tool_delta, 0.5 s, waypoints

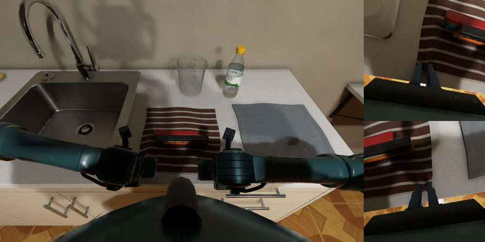R 94 481 235, 0 91 42, 100 0 1, 15. L -117 481 242, 1 91 43, 100 0 -1, 14. Base. Head 0 48. Camera 1408, 0 74 67, 100 0 0

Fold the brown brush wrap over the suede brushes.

R499498502499500500489 L499503503501500500492 B500500500
